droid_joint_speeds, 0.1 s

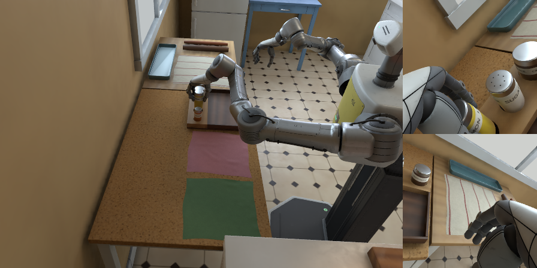R joints -2 80 21 144 63 -98 67, 447 -461 192, -1 0 -100, 92 -39 0, 54, tips 13 16 134, 25 85 135, 6 86 135, -11 86 132. L joints 80 7 -63 72 41 -81 66, 721 -181 107, 0 -1 -100, -98 20 0, 36, tips 14 -23 134, 25 -74 136, 7 -77 136, -11 -70 131. Torso joints 637. Base. Camera 509 969 871, 12 -75 -65, -98 -20 5

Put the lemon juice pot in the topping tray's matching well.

[0.00, 0.00, 0.00, 0.00, 0.00, 0.00, 0.00, 0.48, 0.000, 0.000, 0.000, 0.000, 0.000, 0.000, 0.000, 0.000, 0.000, 0.000, 0.000, 0.000, 0.00, -0.05, -0.07, -0.08, -0.05, 0.01, -0.01, 0.80, 0.000, 0.000, 0.000, 0.000, 0.000, 0.000, 0.000, 0.000, 0.000, 0.000, 0.000, 0.000, 0.000, 0.000, 0.000, 0.00]
